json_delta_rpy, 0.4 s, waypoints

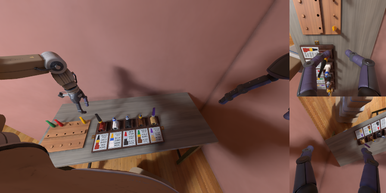R 344 -192 448, 0 0 -100, 0 100 0, 126, tips 0 -74 146, 0 74 147. L 321 514 162, 0 -1 -100, 87 49 0, 39, tips 0 28 146, 0 -27 146. Base. Head 20 45. Camera 92 30 651, 66 24 -71, 34 -94 0

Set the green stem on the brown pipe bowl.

{"right": {"position": {"x": 0.2, "y": -0.4, "z": -0.1}, "index": {"index_x": 0.0, "index_y": -0.1, "index_z": 0.0}}, "left": {"position": {"x": -71.7, "y": 129.3, "z": -29.4}, "rotation": {"roll": 0.5, "pitch": 0.1, "yaw": -0.7}, "thumb": {"thumb_x": 0.0, "thumb_y": -0.2, "thumb_z": 0.0}, "index": {"index_x": 0.0, "index_y": -0.6, "index_z": -0.1}}, "base": {"forward": 0.1, "left": 0.0, "turn_left": 0.0}}
